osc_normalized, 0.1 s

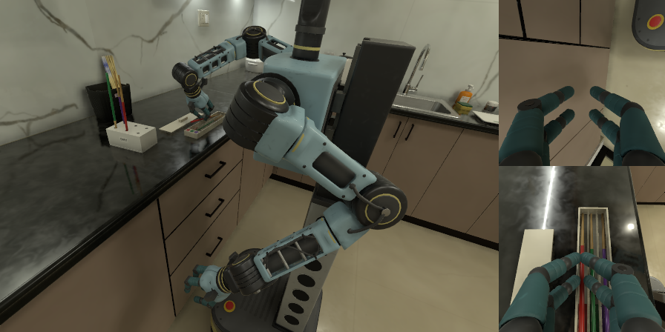R 467 -224 908, 2 -58 -81, -100 -3 0, 0, tips 19 -8 130, 19 5 131, -19 10 131, -19 -10 131. L 166 299 629, 64 -1 -77, -77 0 -64, 20, tips 19 18 131, 19 -18 131, -19 -18 131, -19 18 131. Base. Camera -65 611 1283, 29 -79 -53, -91 -40 9

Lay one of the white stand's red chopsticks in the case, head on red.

[0.000, 0.000, 0.000, 0.000, 0.000, 0.000, 0.91, 0.000, -0.044, 0.006, 0.000, 0.056, 0.006, 0.000, 0.044, 0.006, 0.000, -0.050, 0.006, 0.000, 0.000, 0.000, 0.000, 0.000, 0.000, 0.63, 0.000, 0.000, 0.000, 0.000, 0.000, 0.000, 0.000, 0.000, 0.000, 0.000, 0.000, 0.000, 0.000, 0.000, 0.000]
